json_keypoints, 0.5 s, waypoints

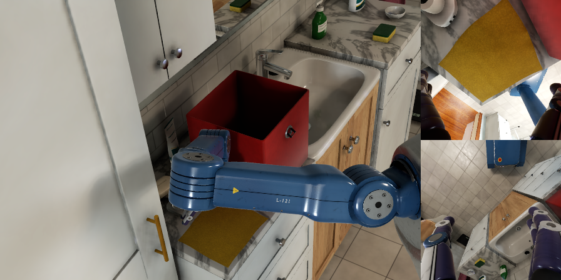R 547 -224 382, 0 0 -100, 0 100 0, 126, tips 0 -75 146, 12 74 147, -12 74 147. L 413 467 62, -7 2 -100, 3 -100 -2, 126, tips 0 102 126, 12 -102 129, -12 -102 129. Camera -574 575 1126, 77 -8 -63, -18 -98 -10
{"right": {"points": [547.3, -224.4, 502.0, 547.0, -297.5, 382.0, 547.0, -151.4, 382.0], "thumb": [0.0, -74.9, 145.6], "index": [11.5, 73.6, 146.7], "middle": [-11.5, 73.6, 146.7]}, "left": {"points": [421.9, 464.6, 182.0, 415.5, 393.7, 60.9, 411.1, 539.7, 63.7], "thumb": [0.0, 102.0, 125.7], "index": [11.5, -102.3, 128.5], "middle": [-11.5, -102.3, 128.5]}}

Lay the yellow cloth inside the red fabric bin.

{"right": {"points": [546.9, -225.1, 501.8, 546.7, -298.1, 381.8, 546.7, -152.0, 381.7]}, "left": {"points": [413.5, 462.8, 122.7, 415.6, 390.7, 2.2, 410.1, 536.7, 3.3], "thumb": [0.0, 102.4, 125.1], "index": [11.5, -102.3, 128.1], "middle": [-11.5, -102.3, 128.1]}}
